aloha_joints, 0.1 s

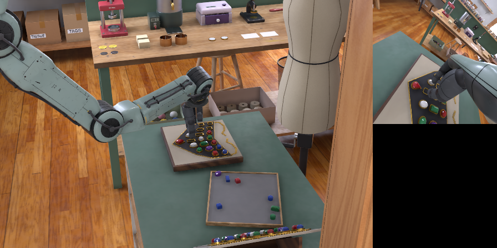R joints -14 31 69 28 -83 -61, 658 243 59, -1 -8 -100, 26 96 -8, 9, tips 20 34 149, 21 72 148, 8 53 89, -13 49 79. Torso joints 767. Camera 53 -1232 993, 32 81 -49, 92 -39 -3
[-0.239, 0.545, 1.202, 0.485, -1.457, -1.058, 0.08, 0.020, 0.034, 0.149, 0.021, 0.072, 0.148, 0.008, 0.053, 0.089, -0.013, 0.049, 0.079, 0.767]

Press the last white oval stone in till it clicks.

[-0.241, 0.547, 1.164, 0.469, -1.439, -1.068, 0.11, 0.020, 0.034, 0.149, 0.019, 0.081, 0.151, 0.007, 0.053, 0.089, -0.013, 0.049, 0.079, 0.766]
